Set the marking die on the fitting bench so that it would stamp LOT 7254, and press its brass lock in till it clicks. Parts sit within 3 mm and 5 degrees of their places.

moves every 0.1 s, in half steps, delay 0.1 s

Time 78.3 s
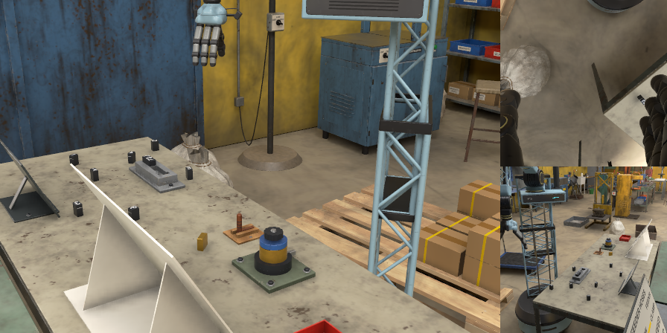C519 R464581767500600500474500403152t500408676i530590678m500590678r470590678e503404744

hold
Ri500503499r500503499
Ri500513494r500513494
Ri500520490r500520490
Ri500528483r500528483
Ri500521485r500521485
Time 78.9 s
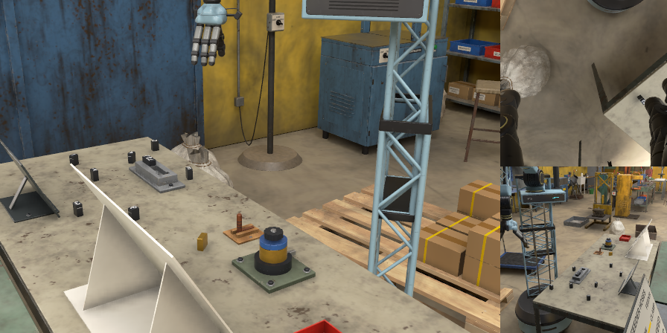C519 R464581767500600500474500403152t500408676i530606671m500590678r470606671e503404744

Ri500511491r500511491
Ri500505496r500505496
Ri500509492r500509492
Ri500507494r500507494
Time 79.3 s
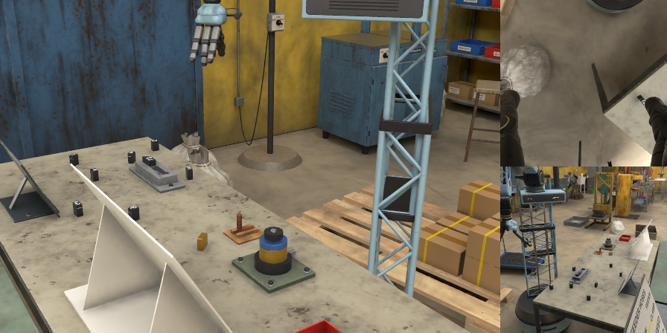C519 R464581767500600500474500403152t500407676i530619662m500590678r470619662e503404744

R492494480500502498500t500504500m500497500
R479484451499504496500t500507500m500493500
R464472413497506493500t500510500m500490500
R453462387498508489500t500510499m500490499
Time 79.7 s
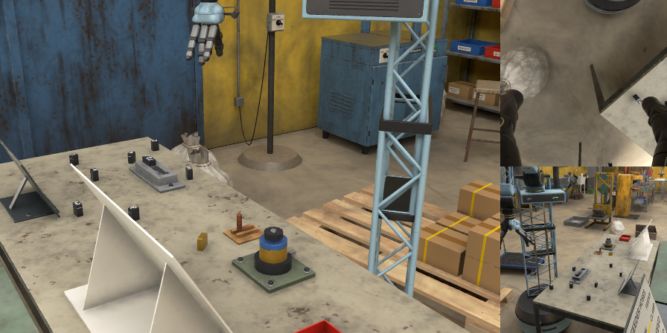C519 R461579761502600499472500404149t500413676i530624657m500584679r470624657e501403741

R448458373496512487500t500510499m500490499
R442456370495514485500t500508500m500490500
R444458373493516482500t500507500m500490500
R446458373492516480500t500506500m500489500e469496420
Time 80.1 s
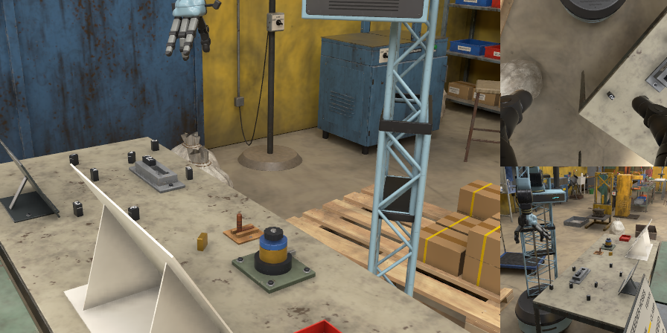C519 R451570735510599496464500407124t500424676i530625657m500571678r470625657e495399723

R444458371492518480500t500507500m500495500
R444458371489518482500t500507500m500495500
R444458373489518482500t500508500m500496500
R445458375489518482500t500499500m500497500
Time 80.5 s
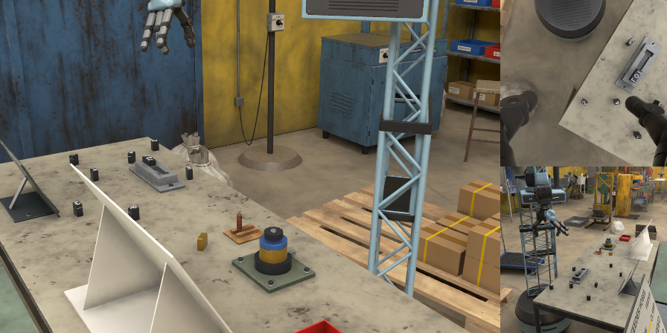C519 R440562709522597488453500412109t500431676i530625657m500563678r470625657e489398708

R444460372489516484500t500505500i500498502m500486500r500498502
R444460371489516485500t500499499i500500499m500499500r500500499
R446460371488514487500t500503499
R448458373490512488500t500502500i500501499m500501500r500501499
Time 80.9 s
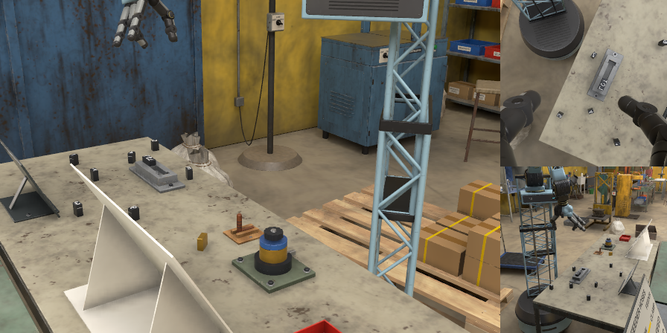C519 R429553682531593479443500418099t500434676i530622659m500556678r470622659e484401699

R455464389493510493500t500504500m500502500e480516457
R464474415495506495500i500503497r500503497e487510463
R479484451i500504496m500502500r500505496e492506480
R491492482i500504496
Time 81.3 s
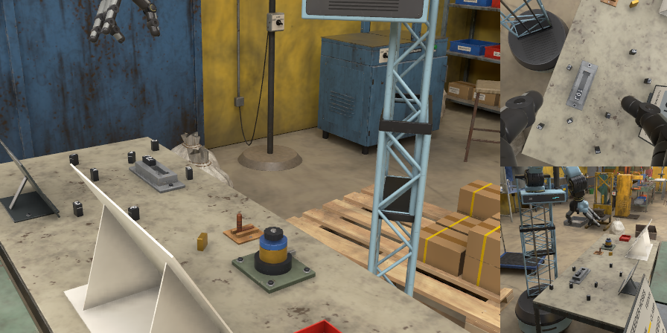C519 R421546661535590474439501421099t500437676i530621660m500559678r470621660e481403690

hold
hold
Rr500502498
R498506500500498502500t500502500i500504496m500498500r500501499
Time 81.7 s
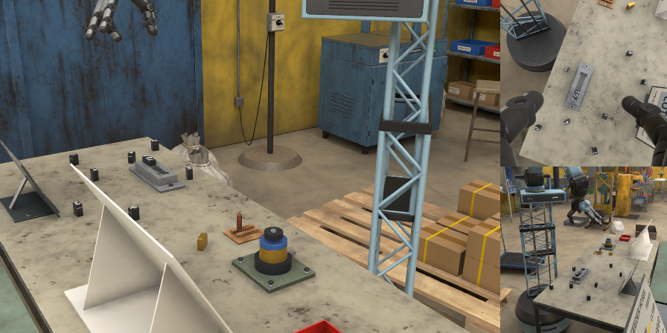C519 R420546660535590473439500421099t500437676i530621661m500559678r470624658e480404689

R488532498502492502500t500506500m500494500
R475562495503484505500t500509500m500491500
R461594490504470509500t500511500m500489500
R452612486505458515500m500489500
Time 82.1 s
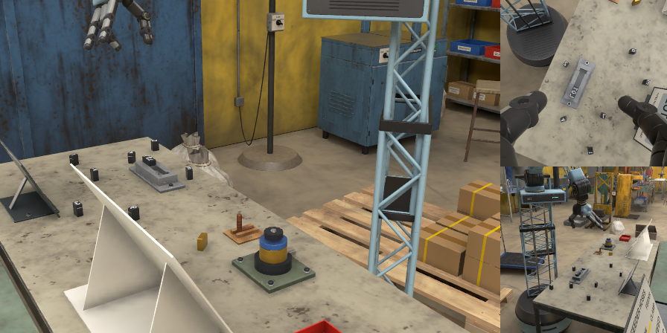C519 R417554660535591477445500416086t500443676i530620661m500553678r470623658e476408688

R452620486506448520500t500507500m500489500
R450620484505444524500t500507500m500488500
R450620486503440525500t500509500m500488500
R452622486501436527500t500511500m500495500
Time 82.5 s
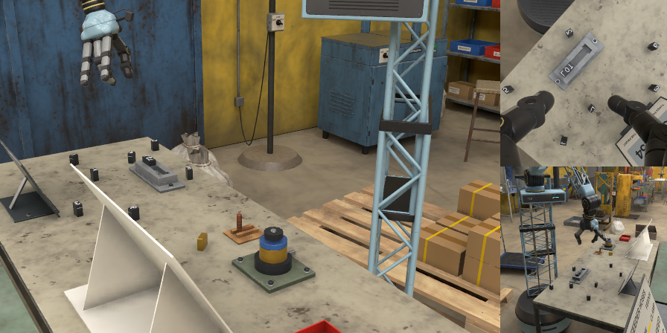C519 R407578657529595491478498402064t500452676i530620661m500539678r470623658e465425683

R451620488497436526500t500512500m500495500e464578476
R452620486495436527500t500506499i500503497m500489498r500500499
R451620488493440525500t500501500i500505496m500498500r500502498
R451622490491444523500t500501500r500502498
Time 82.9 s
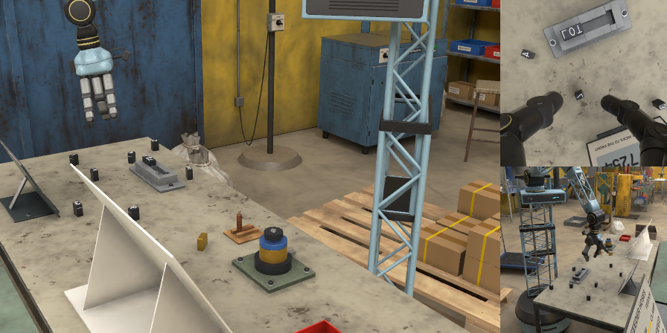C519 R397603655515599499523495403044t500462676i530619662m500530677r470621660e457442679

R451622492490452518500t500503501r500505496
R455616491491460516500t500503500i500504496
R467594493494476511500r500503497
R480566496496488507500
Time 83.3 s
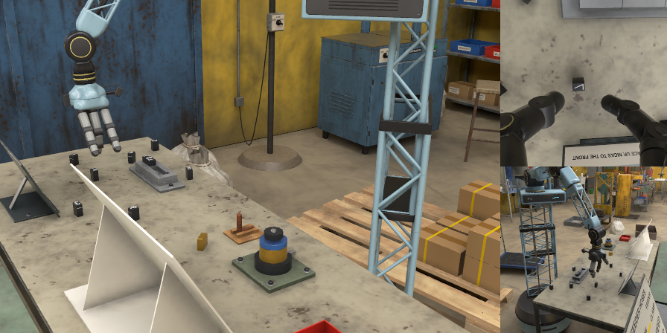C519 R387627653506600496553494415045t500464676i530623659m500533678r470624657e450463682

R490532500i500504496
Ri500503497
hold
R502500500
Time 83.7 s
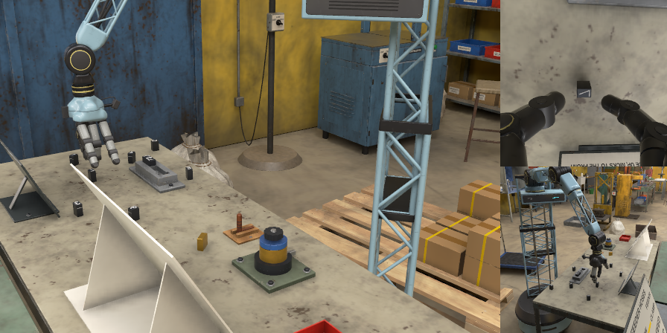C519 R385633653504600495555494417045t500465676i530621660m500533678r470625657e449472682

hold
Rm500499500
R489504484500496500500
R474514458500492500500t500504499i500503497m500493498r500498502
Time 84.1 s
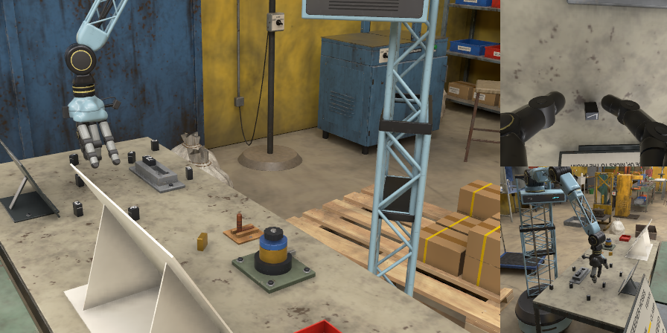C519 R385633653503600495555494417045t500465676i530621660m500532678r470625657e449472682

R471516453500490500500t500501500i500504496m500498500r500500501
R483510472t500503500i500504497m500496500
Rt500507499i500501499m500490498r500496503
Rt500501500i500504496m500499500r500500499
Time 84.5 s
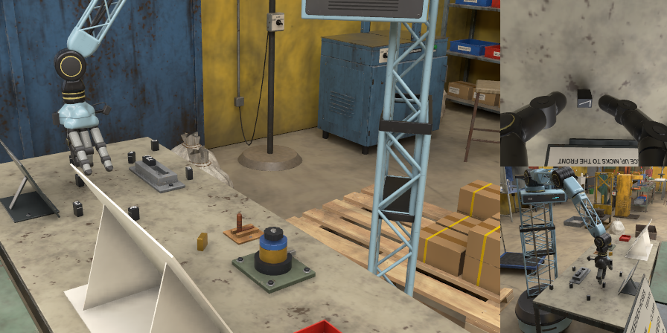C519 R381636645504600495559494420038t500467675i530622660m500528678r470624658e448478678

Rm500504501r500503497
R496502497t500500501m500502502r500506495
R490512488t500503501m500497501
R487522481
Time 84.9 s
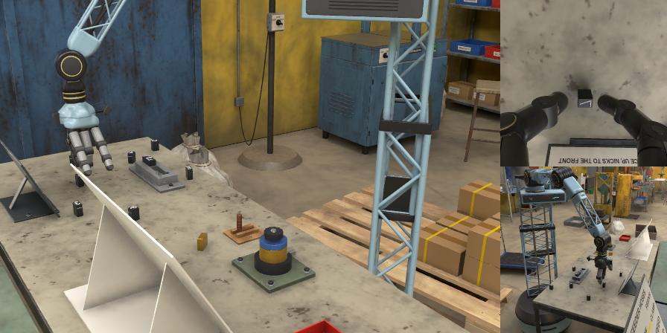C519 R381636645504600495559494420035t500469676i530624657m500527678r470622659e448478678

R489532484t500505500m500494500
R496532491t500505500m500494500
R498524498t500505500m500494500
R500512500t500505500m500494500
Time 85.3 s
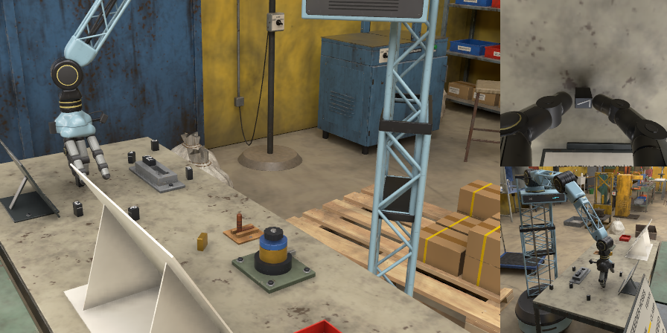C519 R379642643504600495559494420023t500474676i530625657m500521678r470625657e448486676

Rt500505500m500494500
Rt500501500m500497499
Rt500506498i500496503m500490496r500498502
Rt500511496i500493506m500482492r500494505
Rt500514494i500492506m500479490r500490508
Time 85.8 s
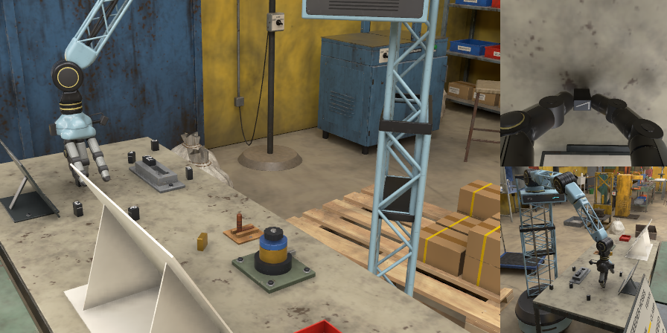C519 R379643643503600495559494420018t500476676i530624657m500518679r470624657e448487675

Rt500513495i500492506
Rt500514495i500492506m500479491r500492506
R502480500500502500500i500492505r500492505
R506450501500508500500i500492505r500492505
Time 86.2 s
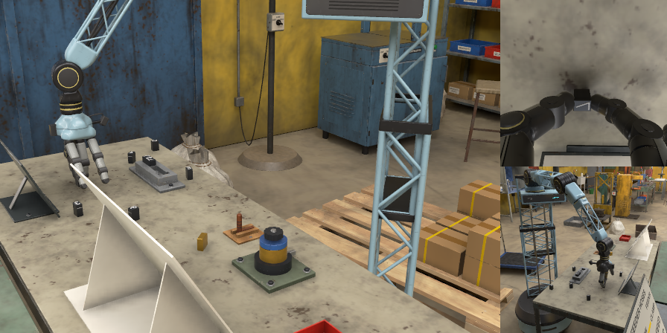C519 R379643643503600495559494420016t500478676i530614665m500517678r470614665e448487675

R523430507500528500500i500492505r500492505
R553430513500550500500i500493504r500492505
R572450516500566500500i500493504r500492505e515396478
R578470518500572500500i500493504r500493503
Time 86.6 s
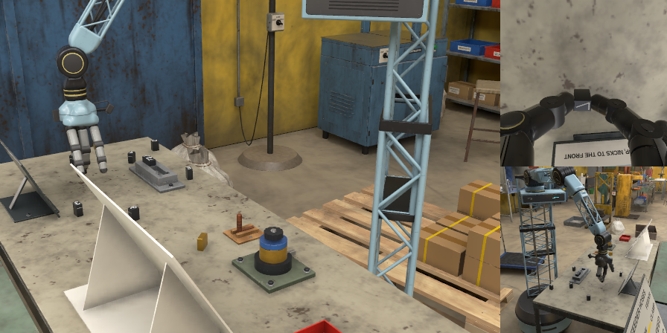C519 R384632644502600495544494410016t500478676i530604671m500517678r470604672e449472675

R576488517500572498500i500494503r500496502
R572494516498570498500i500494503r500497501
R570496516498570498500r500497501
R570496516500570498500
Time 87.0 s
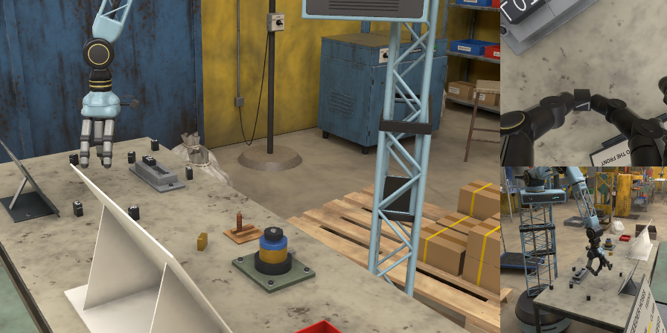C519 R399628647499600494494494400016t500478676i530597675m500517678r470598675e452457670

R573496515500570498500
R575498515500570498500
R582498520500570498500
R591502522500570498500
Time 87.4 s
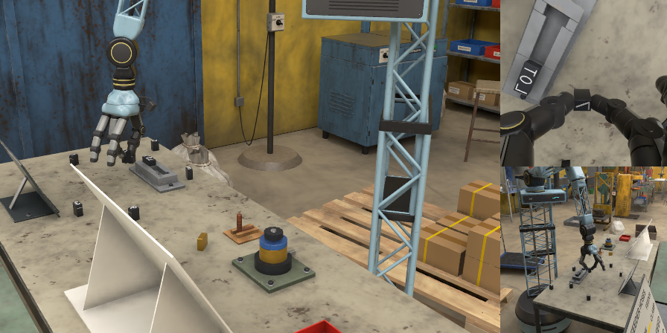C519 R413627650497600495447494416016t500478676i530595676m500517678r470595676e455449664

R581512522500556498500
R557526520500532498500
R527526516500512498500
R511514508
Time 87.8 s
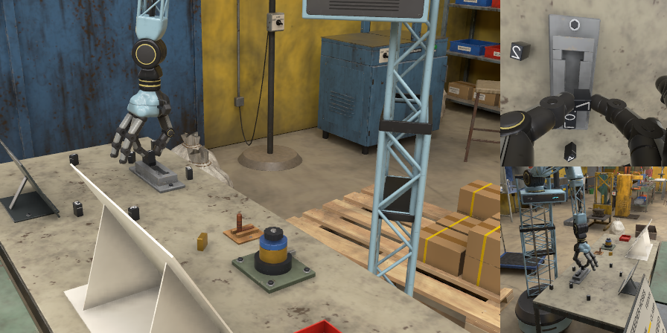C519 R428630655495600497419494442016t500478676i530595676m500517678r470595676e456447663

R502502500500500500500
hold
hold
R500500502500500500500
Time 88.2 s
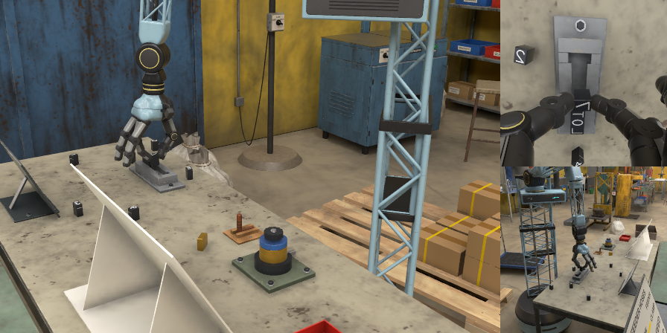C519 R430632656496600497418495443016t500478676i530595676m500517678r470595676e455449664

R499502504
R498504508
R498506510
R498506510500502500500
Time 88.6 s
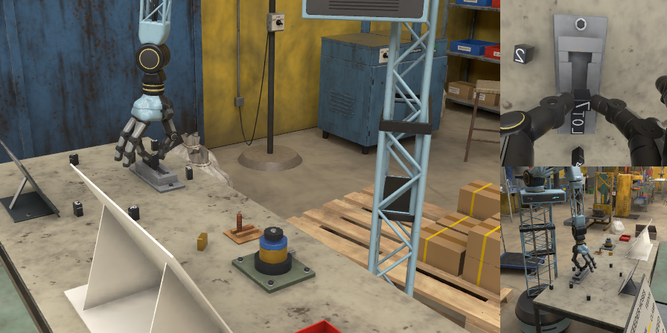C519 R430632657496600497418495443016t500478676i530595676m500517678r470595676e455449664

R498506510
R498506510
R498508508
R499510506
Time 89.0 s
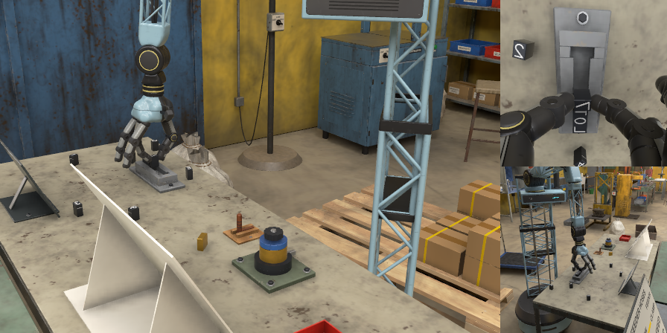C519 R429634658496600497417495444016t500478676i530595676m500517678r470595676e455451666

R500510502
R500510502
R500512502
R497512504
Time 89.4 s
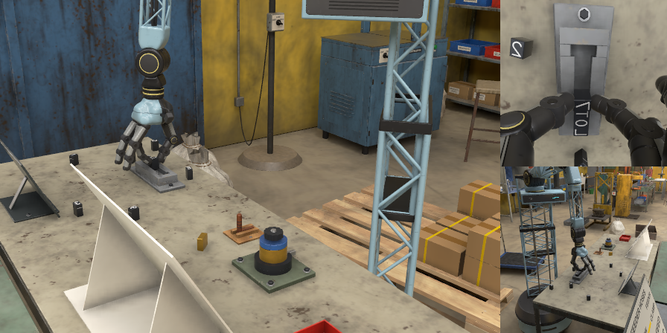C519 R429636659496600497417495444016t500478676i530595676m500517678r470595676e454453666

R498510502
R500506502
hold
R500500500
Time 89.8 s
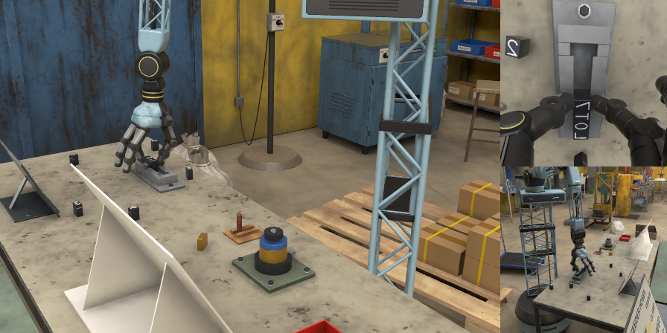C519 R429638660496600497417495444016t500478675i530595676m500517678r470595676e453455667

hold
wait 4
Rt500508497m500487495
Rt500501499m500498499
Rt500499500m500501500
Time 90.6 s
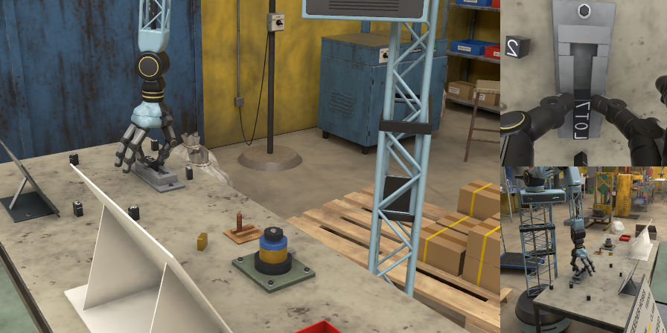C519 R429638659496600497417495444017t500478676i530595676m500517678r470595676e453455667

hold
R502492500t500499500
R502484500m500500499
R508466500500494500500t500496500m500503499
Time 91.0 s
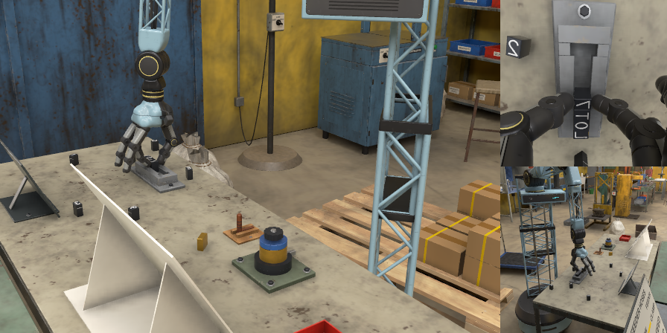C519 R429637659496600497417495444020t500476676i530595676m500519678r470595676e453454667

R518454500500484500500t500491500i500513493m500510500r500513493
R529460498500462500500t500490500i500517491m500511500r500517491
R539480498500442500500t500494500i500517490r500517490
R541496498500432500500t500498500i500515490m500504500r500515490
